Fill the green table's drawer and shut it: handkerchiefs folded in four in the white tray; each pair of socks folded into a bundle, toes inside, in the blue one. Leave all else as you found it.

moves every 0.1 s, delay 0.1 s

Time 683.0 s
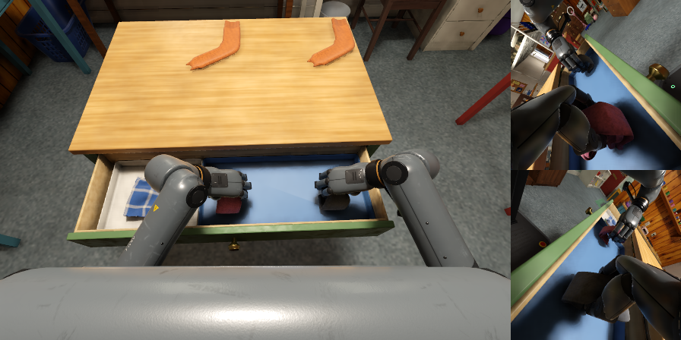C562 R554650319501598521400500502024t517524623i525560625m506569625r486559621e594607225 L485651315497598521401500488036t517480623i526429624m506428624r486433621e427615226 E500562

R500506496489500501500 L499506496489500499500
R500506497490501500500 L499506497490500499500
R499505498491500500500 L499505498491500499500
R499503497492500501500 L499504498492500499500
R500501498493500501500 L499503498494500499500
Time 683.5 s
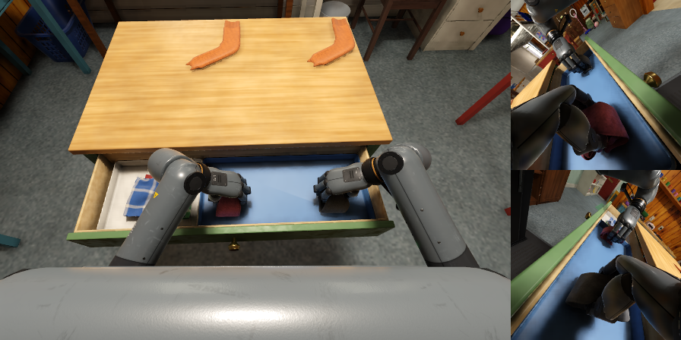C562 R554654316500600501400500502024t517524623i525560625m506569625r486559621e595608232 L485655312499600501401500488036t517480623i526429624m506428624r486433621e428616232 E500562

R500501499 L499501499496500499500
hold
hold
hold
hold
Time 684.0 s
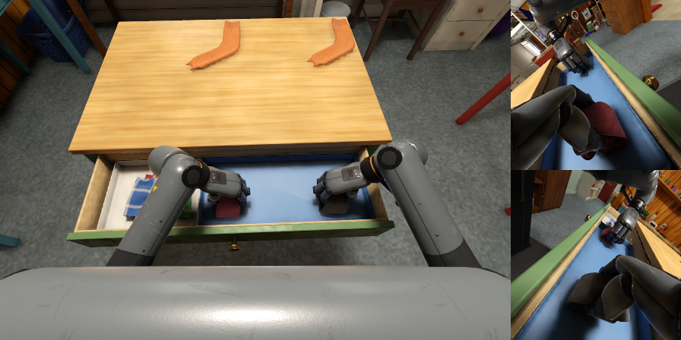C562 R554654315500600496400500502024t517524623i525560625m506569625r486559621e595608233 L484655312501600496401500489036t517480623i526429624m506428624r486433621e428616233 E500562

hold
hold
L500501500
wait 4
R500503499t500498501i500503501m500503501r500504501 L499501499t500502501i500497501m500497501r500497501
R500505498t499485503i502519504m500515502r498520504 L500503498t500513502i501487502m500486502r499484502
Rt500473501i503533502m500525502r497534502 L500503498t500522501i502474501m500474501r498476501
